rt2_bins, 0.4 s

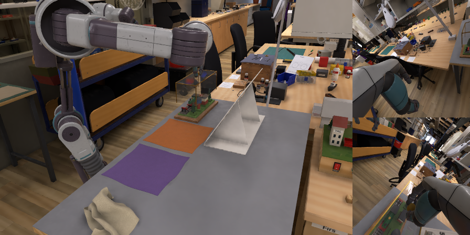R 620 -99 1078, 2 1 -100, 74 68 2, 15, tips 21 38 153, 35 73 155, 9 74 154. L 522 403 1127, 0 0 -100, -100 0 0, 35, tips 21 -20 153, 21 -96 155, 9 -54 93. Base. Camera -97 -1350 1506, 38 82 -44, 90 -44 -3

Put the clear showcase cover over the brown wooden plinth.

0 127 128 117 128 128 128 254 128 128 128 128 128 128 128 128 128 128 128 128 128 128 128 180 128 128 128 128 128 128 128 128 128 128 128 128
